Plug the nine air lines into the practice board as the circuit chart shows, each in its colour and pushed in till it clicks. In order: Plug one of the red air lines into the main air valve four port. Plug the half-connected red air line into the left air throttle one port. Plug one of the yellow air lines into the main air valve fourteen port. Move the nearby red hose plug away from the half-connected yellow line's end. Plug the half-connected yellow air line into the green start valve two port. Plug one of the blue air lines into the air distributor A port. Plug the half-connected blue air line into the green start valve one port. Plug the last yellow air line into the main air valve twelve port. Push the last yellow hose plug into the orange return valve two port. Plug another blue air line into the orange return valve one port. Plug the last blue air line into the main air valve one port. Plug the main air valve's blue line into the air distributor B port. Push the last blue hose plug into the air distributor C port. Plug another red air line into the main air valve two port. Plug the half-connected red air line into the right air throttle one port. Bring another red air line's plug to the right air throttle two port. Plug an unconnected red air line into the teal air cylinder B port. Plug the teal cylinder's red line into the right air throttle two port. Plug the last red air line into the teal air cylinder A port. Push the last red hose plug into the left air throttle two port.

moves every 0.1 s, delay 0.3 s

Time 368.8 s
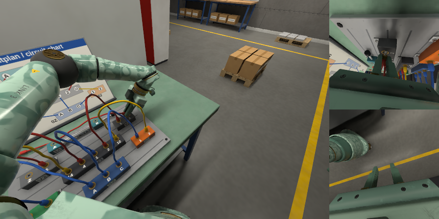C547 R611582277500600500580500560034e637537210 L451608343444576468548500413013e430537320 E512547

hold
L500503500
L502502501
L502502502
L503503502
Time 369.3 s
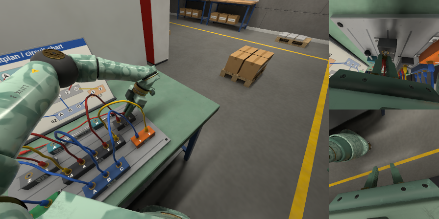C547 R611582277500600500580500560034e637537210 L451608343443576469549500413013e430537320 E512547

L503502502
hold
L502502501
L503502500
